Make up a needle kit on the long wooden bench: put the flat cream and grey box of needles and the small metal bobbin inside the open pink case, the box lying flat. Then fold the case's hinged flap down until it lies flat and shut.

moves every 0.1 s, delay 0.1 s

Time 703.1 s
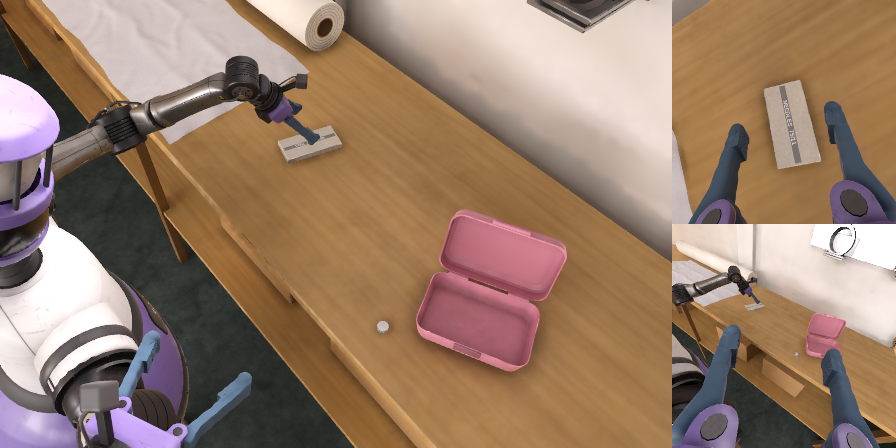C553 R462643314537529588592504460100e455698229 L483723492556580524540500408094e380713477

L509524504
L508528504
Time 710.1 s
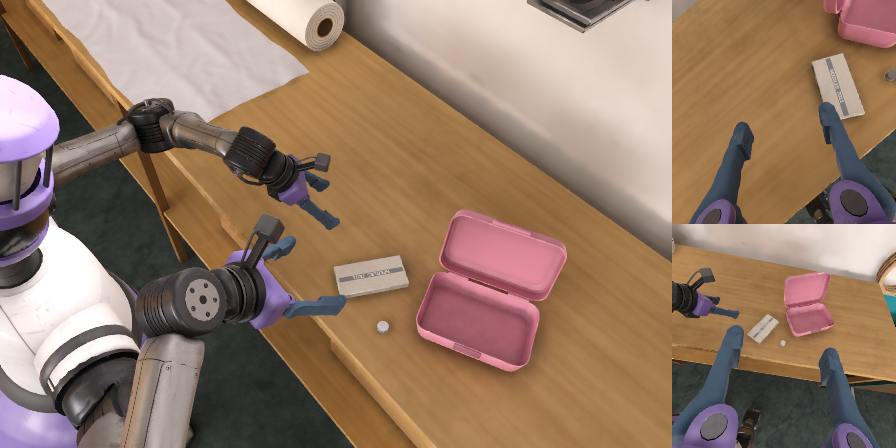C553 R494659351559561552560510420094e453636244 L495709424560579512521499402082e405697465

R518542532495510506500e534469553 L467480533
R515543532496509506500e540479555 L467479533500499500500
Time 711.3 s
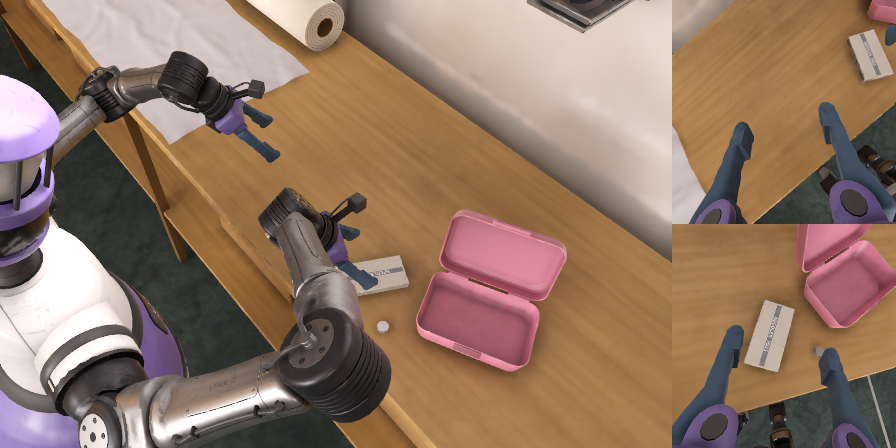C553 R513714393556581516526501403094e501641311 L468693450560579513521500402082e380693483

R506517511499502501500e514535512
R503508504e506517504
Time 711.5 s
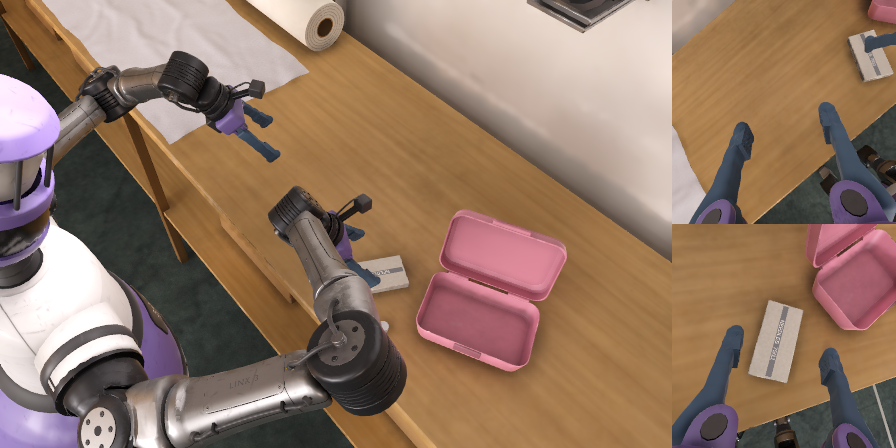C553 R515721397556582513523500403094e507652316 L468693450560579513521500402082e380693483

hold
hold
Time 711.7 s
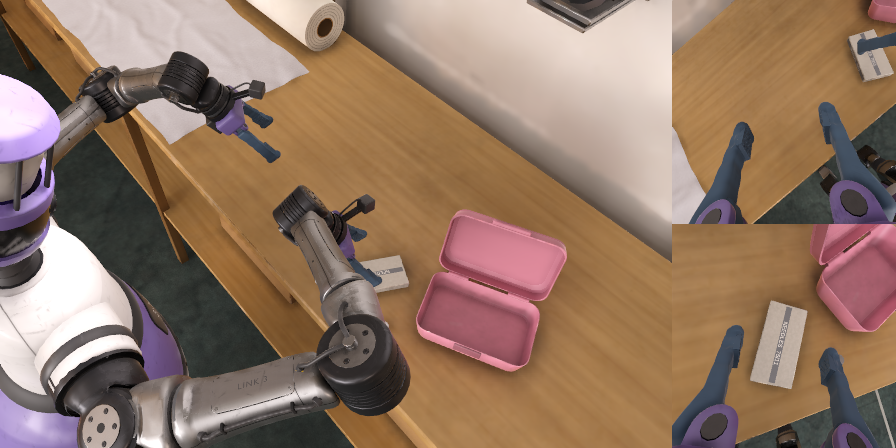C553 R516723398555582512522500402094e508657317 L468694450560579513521500402082e380693483

hold
R500503500 L500502500e503505498
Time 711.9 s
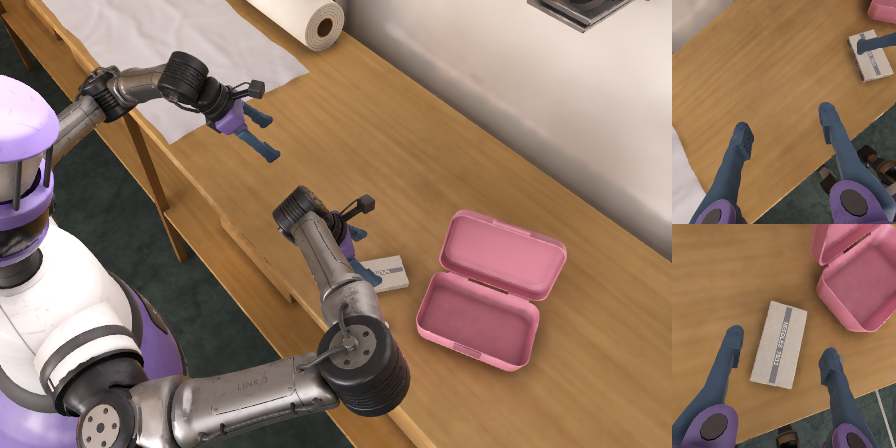C553 R516722398555582512522500403094e508657317 L468693450560579513521500402082e380693483

R500509500e500508501 L500509500e502512499
R500517500e500515501 L500517500e499517500
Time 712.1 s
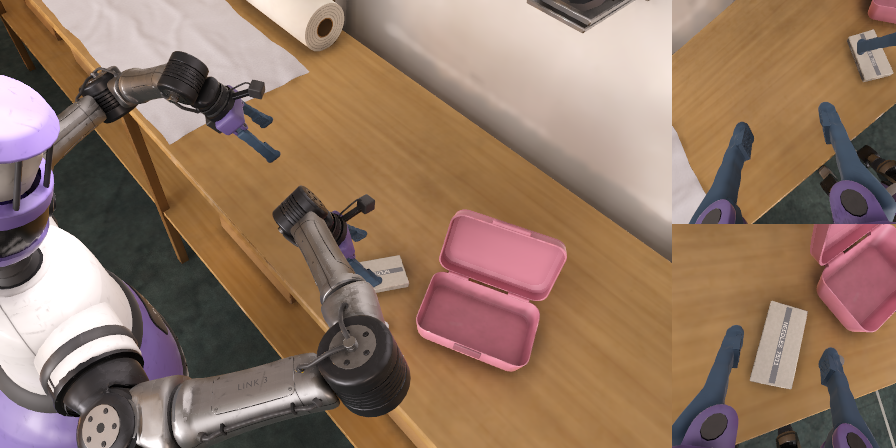C553 R516723398555582513522500403094e508657317 L468694450560579513521500402082e380694482

R500523500e500519501 L501522500e498520501
R500522500e500520501 L501522500e499520500
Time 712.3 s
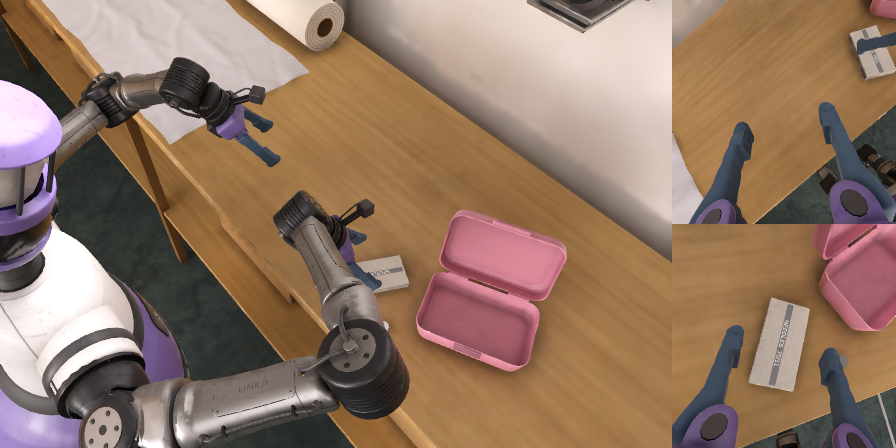C553 R516727398555582512522500403094e508660317 L468698450560579513521500402082e380697482

R500519500e500519501 L500520500e499519500
R500516500e500517500 L499516500e500517500
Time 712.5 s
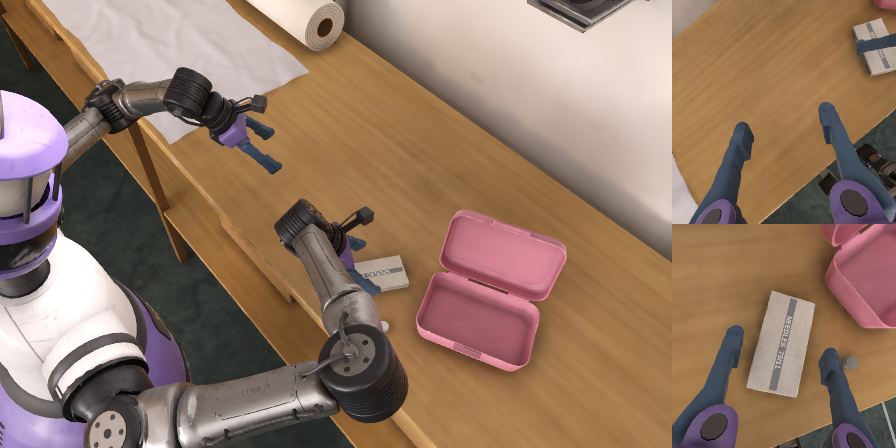C553 R516732398555582512522500403094e508665317 L468703450560579513521500402082e380702482

R500513500e499516500 L500513500e501515500
R500507500e499511499 L500507500e502510500
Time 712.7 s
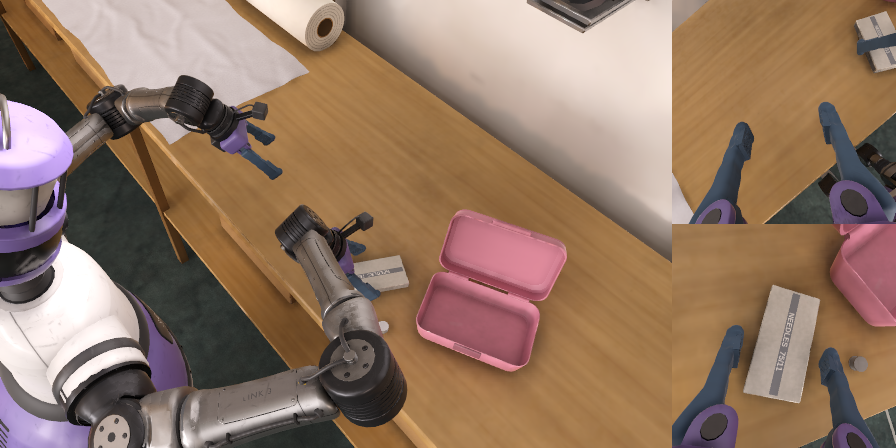C553 R516736398556582513522500403094e508669318 L468706450560579513521500402082e380706482

hold
R500499500
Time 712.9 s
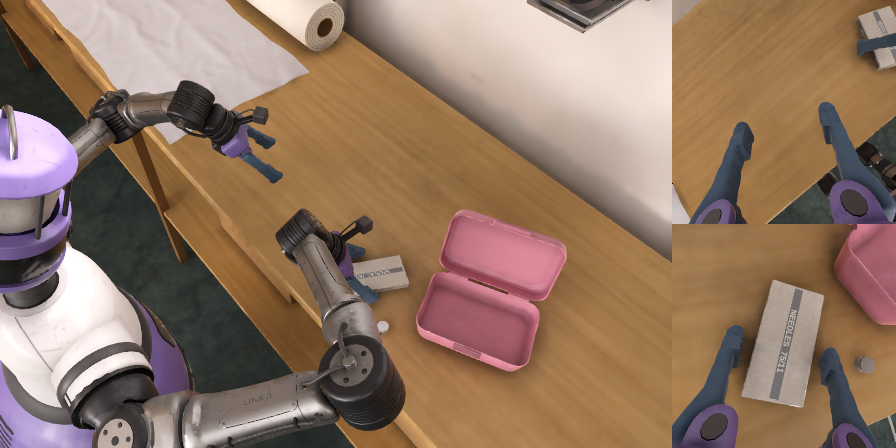C553 R516738398555582512522500403094e508671317 L468708450560579513521500402082e380708482

hold
hold
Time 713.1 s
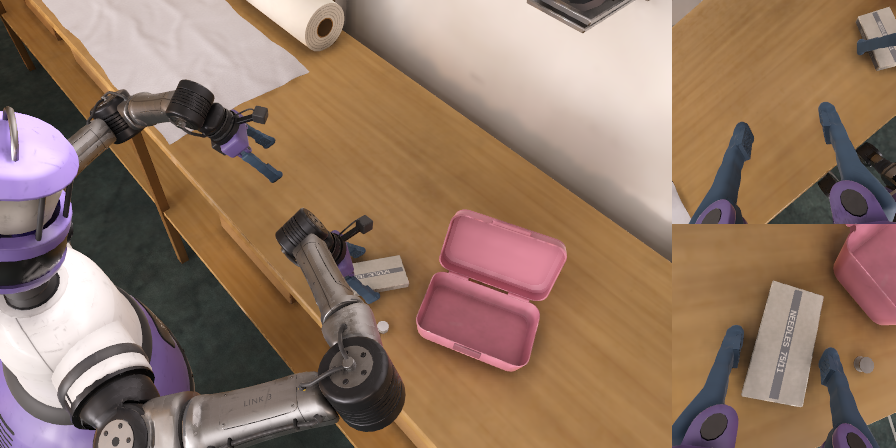C553 R516737398556582513522500403094e508671317 L468708450560579513521500402082e380708482

R500501500500501500471
hold
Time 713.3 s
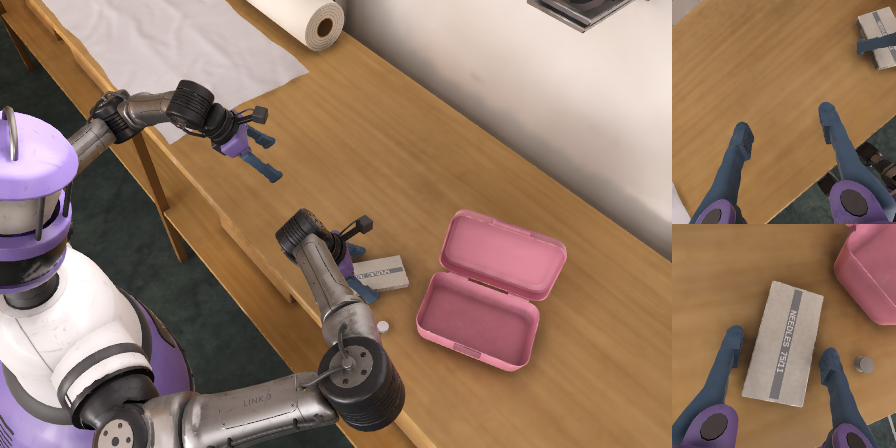C553 R516737398555582513522500403094e508671317 L468708450560579513521500402082e380708482

R500500500500500500500
hold
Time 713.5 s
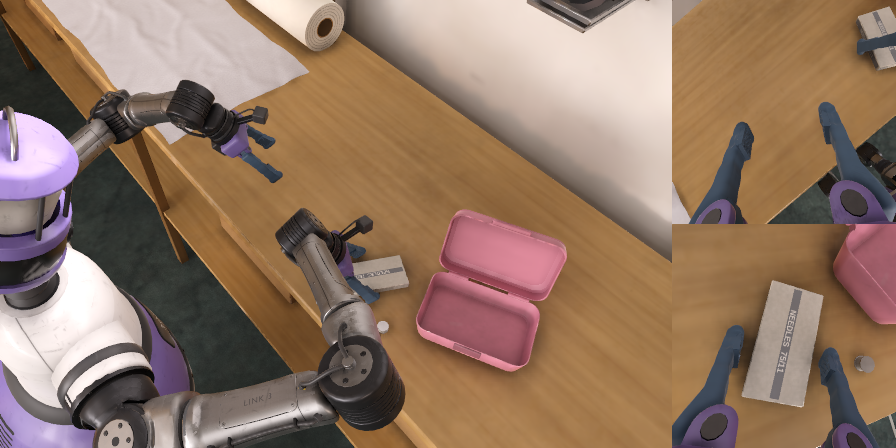C553 R516737398556582512521500402088e508671317 L468708450560579513521500402082e380708482

hold
hold
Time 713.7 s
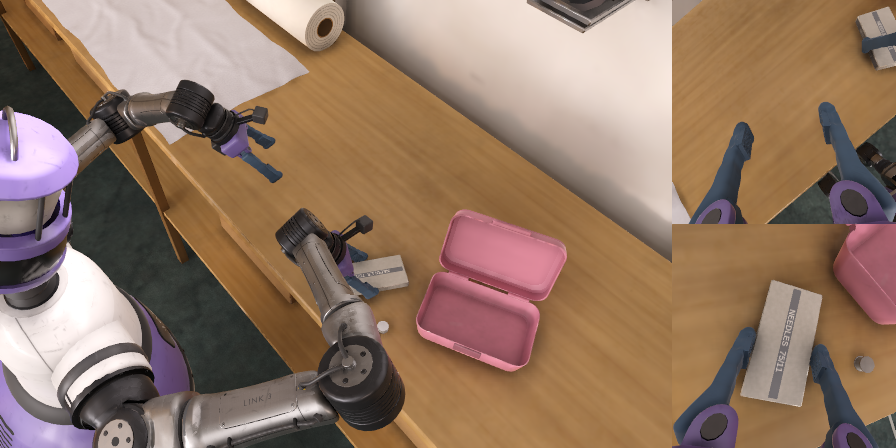C553 R516737398556582512522500402069e508671317 L468708450560579513521500402082e380708482

R500499500500500500495
R501489498500501500500
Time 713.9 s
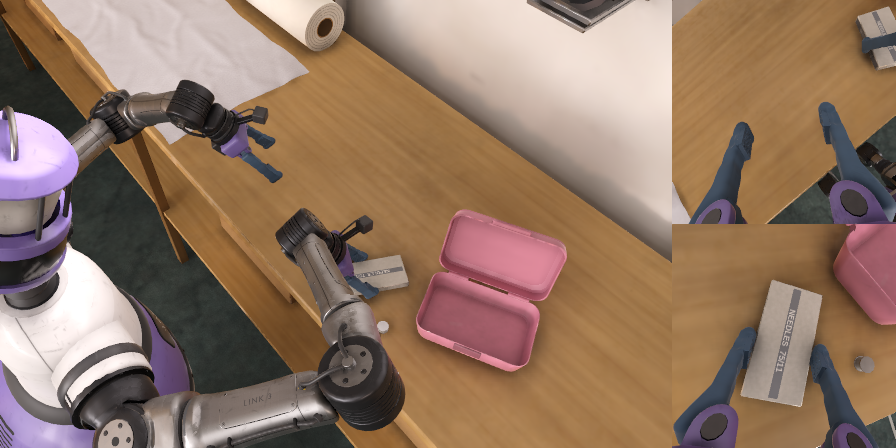C553 R516737398556582512522500402069e508671317 L468708450560579513521500402082e380708482

R503477494500503500500e494483493
R509469486500508500500e492479488
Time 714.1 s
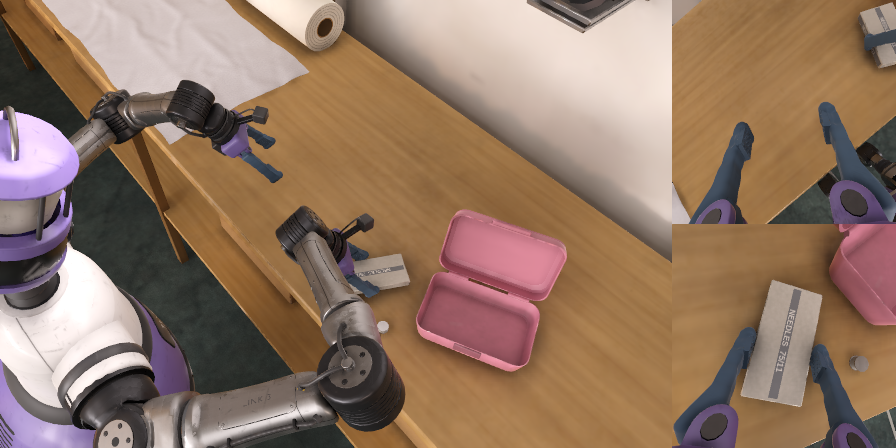C553 R516734397556582512521500402068e508670317 L468708450560579513521500402082e380708482

R516466478500512500500e494484483
R525471474500515500500e497491481
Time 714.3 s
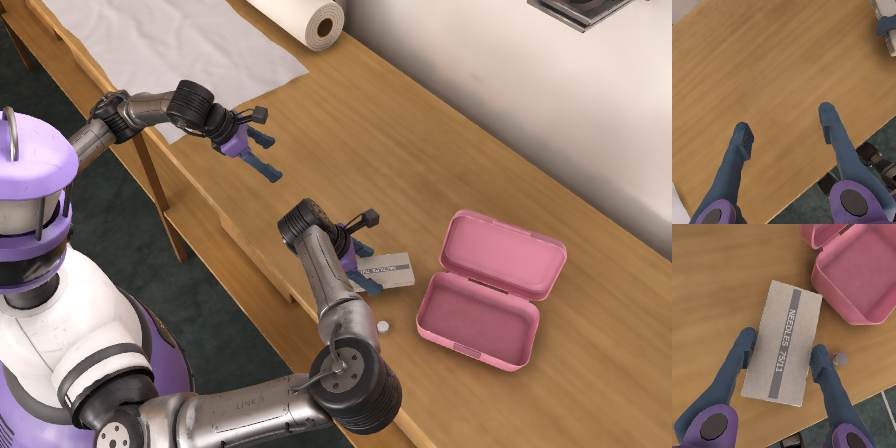C553 R519727394556582508513500401068e506666314 L468708450560579513521500402082e380708482

R533478473500516500500e499496483
R540487476499516500500e500500488
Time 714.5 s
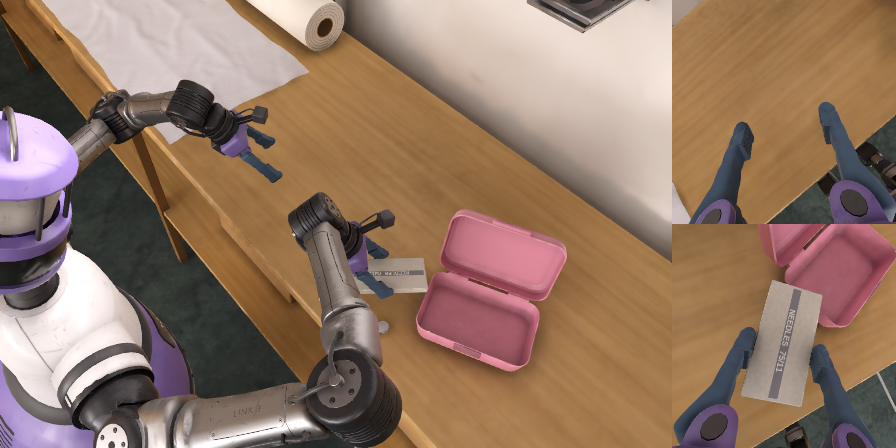C553 R525721388557582501502500400068e505663310 L468708450560579513521500402082e380708482

R543494479499515499500e502504493
R545500482500515499500e503507498
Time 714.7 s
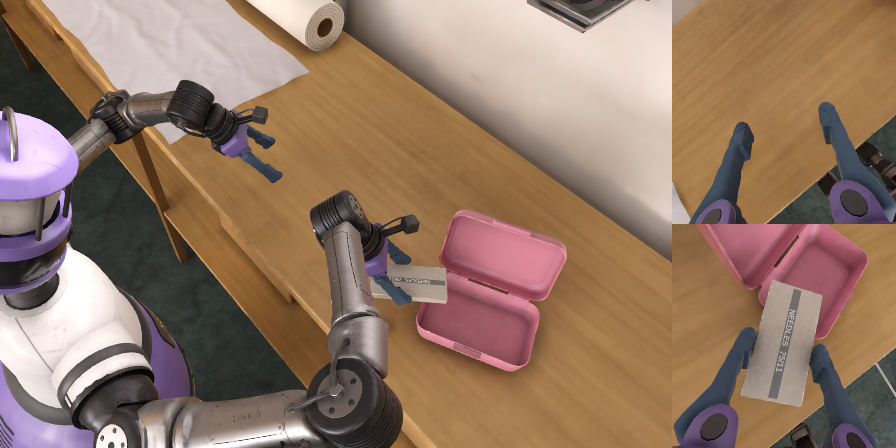C553 R534719382556583494490500401068e505663307 L468708450560579513521500402082e380708482

R545502484500515499500e503507502
R541506486500514499500
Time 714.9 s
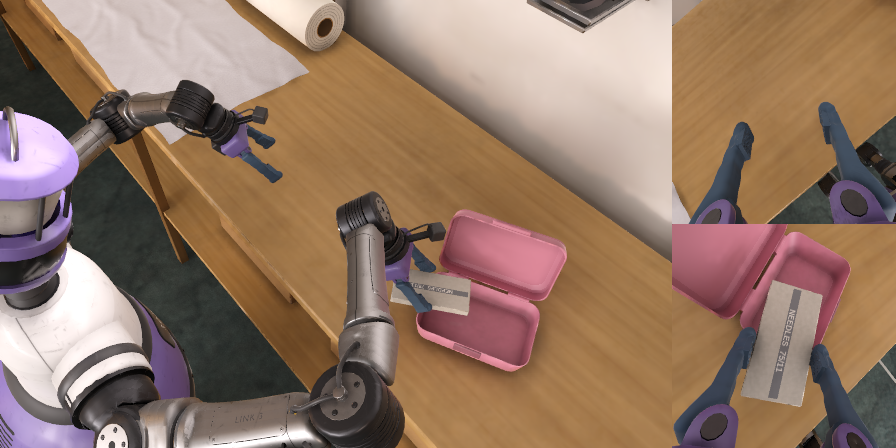C553 R544719379555583488478500402068e506665306 L468708450560579513521500402082e380708482

R535509490500512499500
R527510493500510499500
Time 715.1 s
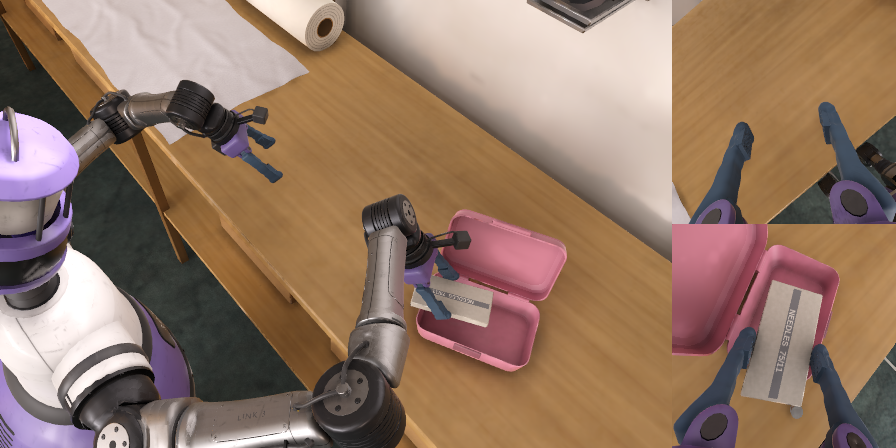C553 R553720376554582482468500405068e507667307 L468708450560579513521500402082e380708482

R520509496500507500500
R511505498500504500500
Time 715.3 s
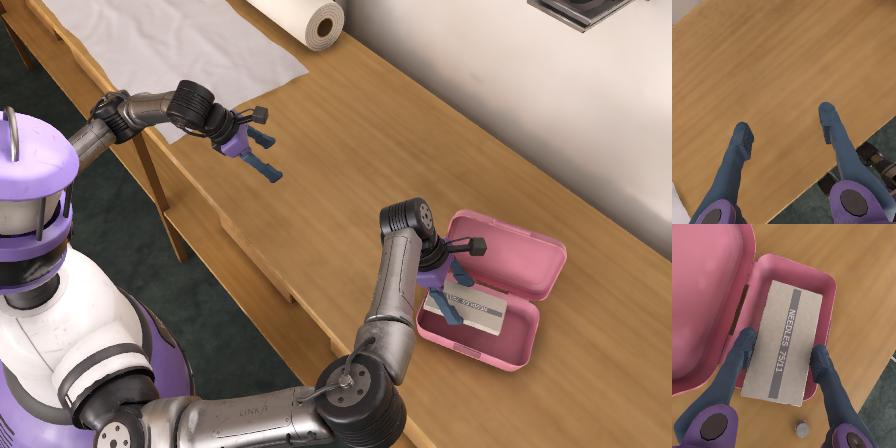C553 R558723374552582478461500408068e507668309 L468708450560579513521500402082e380708482

hold
L500500500
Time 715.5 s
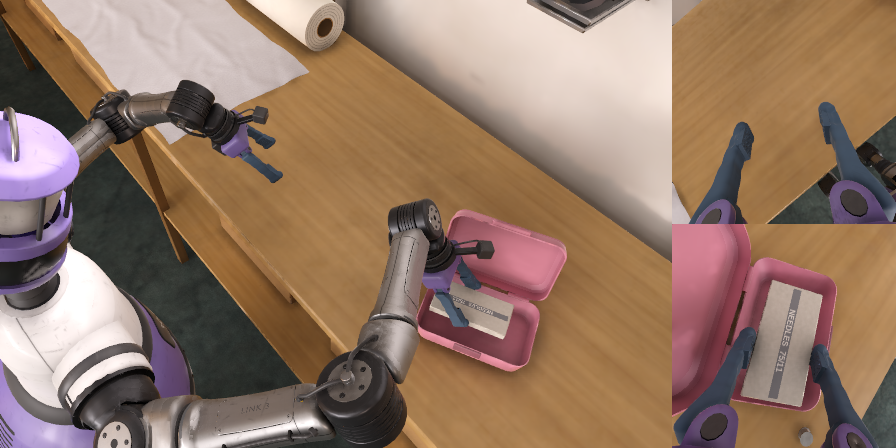C553 R560723374552582477459500409068e508669311 L468708450560579513521500402082e380708482

hold
R500501500
R500510500
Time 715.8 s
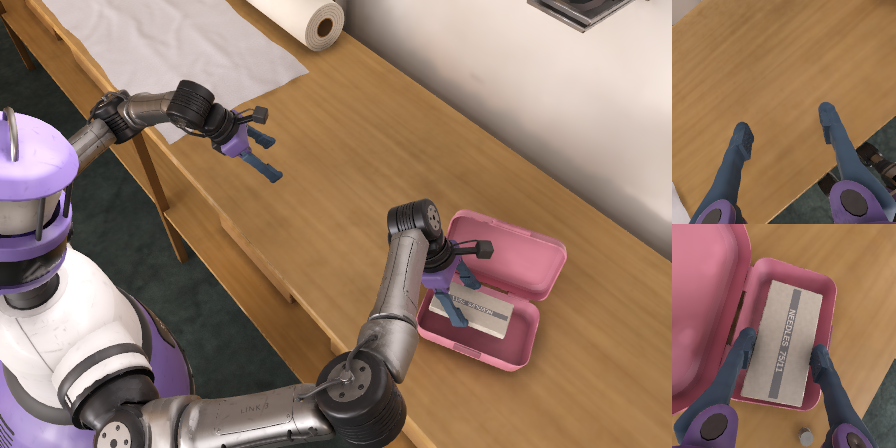C553 R560723374552582477459500409068e508669311 L468708450560579513521500402082e380708482

R499521500
R499524500e505513501
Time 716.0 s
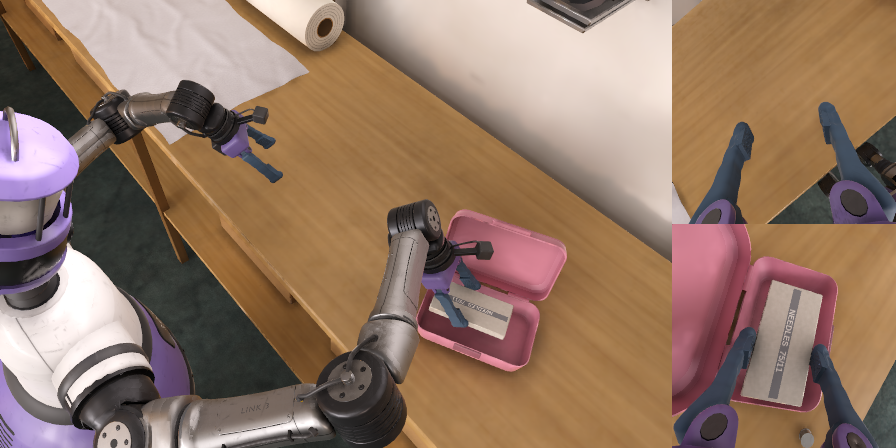C553 R560725374552582477459500409068e508669311 L468708450560579513521500402082e380708482

R500521501e504511501
R500517500
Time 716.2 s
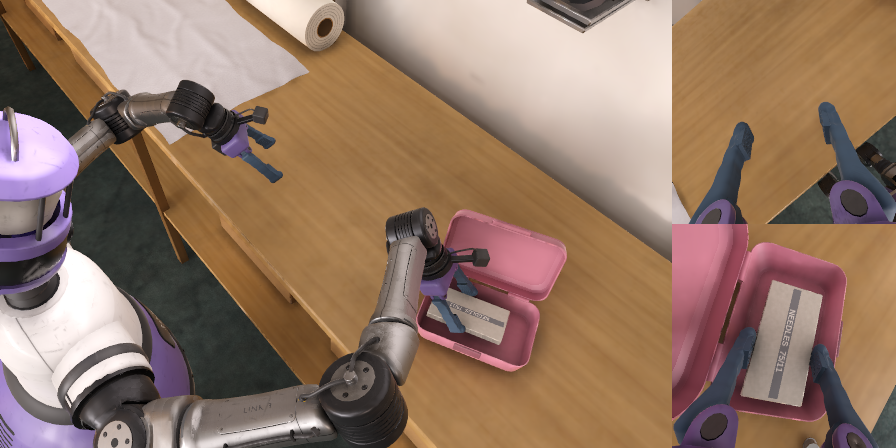C553 R560731374552582476459500409068e509672311 L468708450560579513521500402082e380708482

R500512500
R500506500
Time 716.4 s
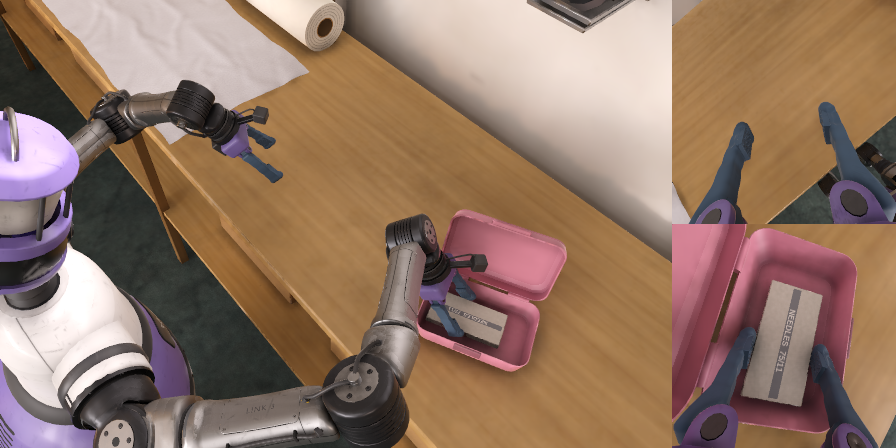C553 R560735374552582477459500409068e509673312 L468708450560579513521500402082e380708482

hold
hold
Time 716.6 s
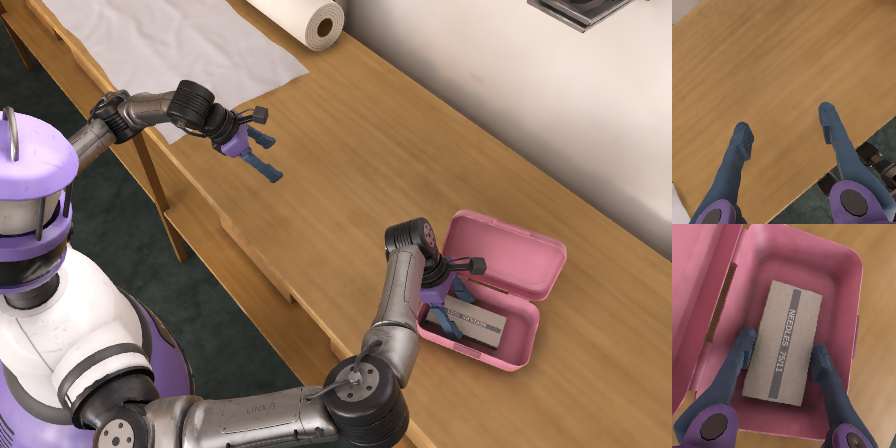C553 R560736374552582477459500409068e510674312 L468708450560579513521500402082e380708482

R499500500500500500514
hold
hold
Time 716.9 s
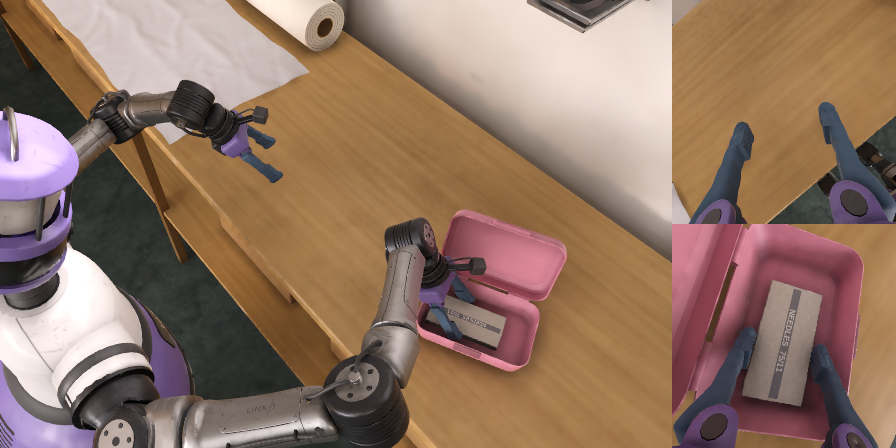C553 R560736374552582477459500409068e510674312 L468708450560579513521500402082e380708482

hold
R500498500
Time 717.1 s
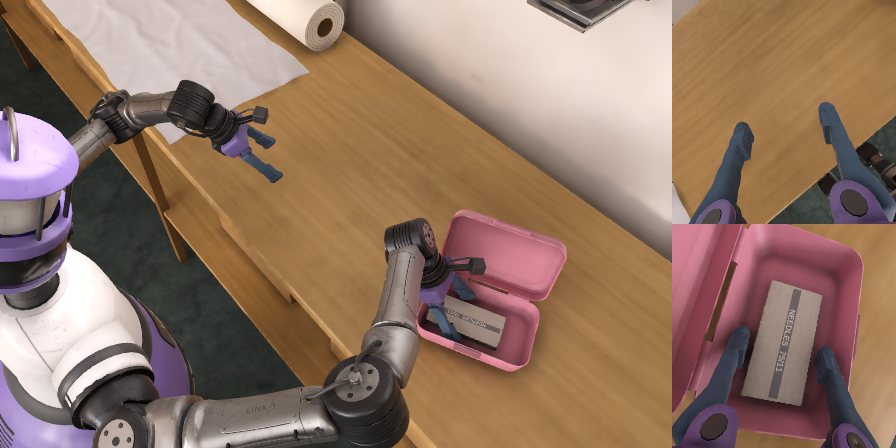C553 R560736374552582477459500409082e510674312 L468708450560579513521500402082e380708482

R500486500
R499472500
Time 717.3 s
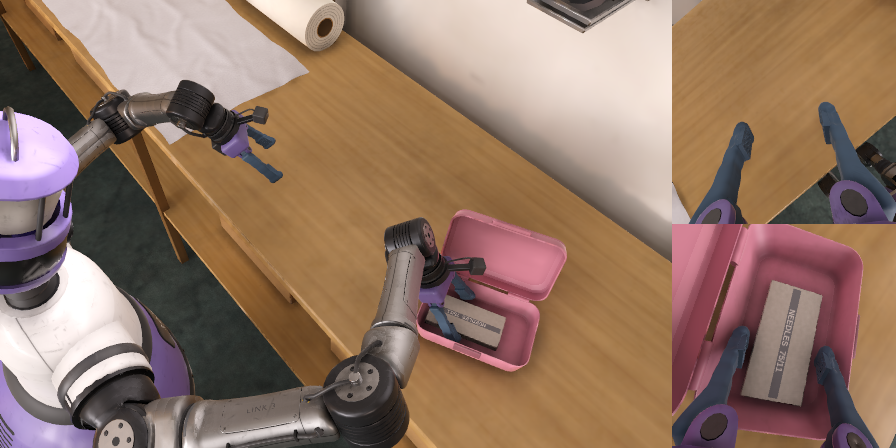C553 R560736374552582477459500409082e510674312 L468708450560579513521500402082e380708482

R489465499500496500500e495486488
R477467499500490500500e495487480
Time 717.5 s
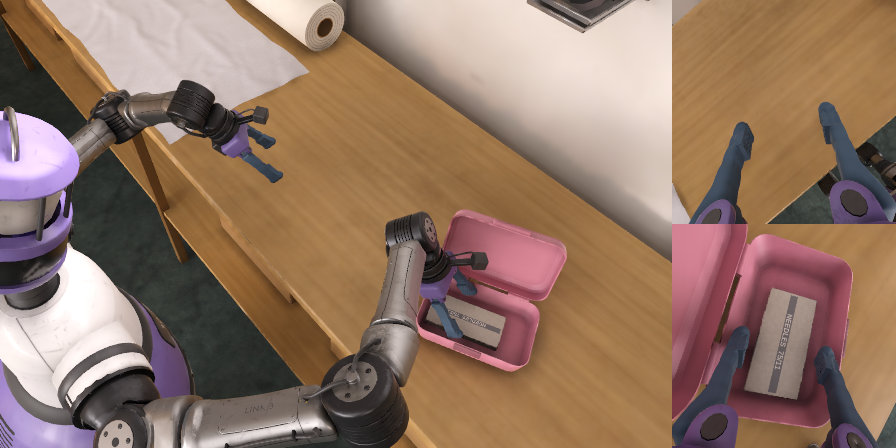C553 R560730374552582477459500409082e509671311 L468708450560579513521500402082e380708482

R467477497500486500500e495489475
R459488496500485501500e495492474
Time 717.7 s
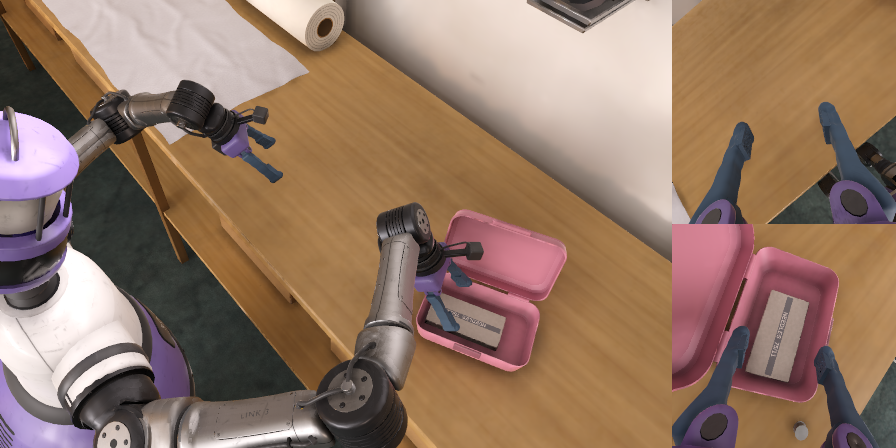C553 R555723374554582481466500406082e508668307 L468708450560579513521500402082e380708482

R455497495500484501500e496496475
R454504495500484501500
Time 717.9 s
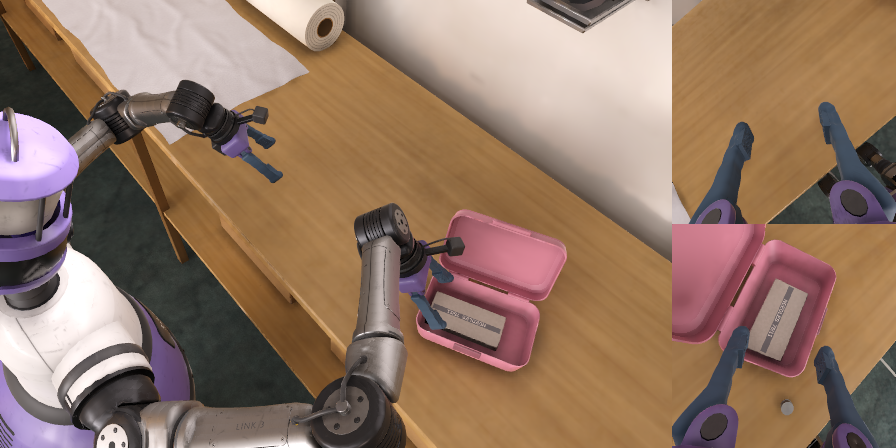C553 R546720373555582487477500403082e506666301 L468708450560579513521500402082e380708482

R457507496500485501500e494493482
R463507497500487501500e493491487
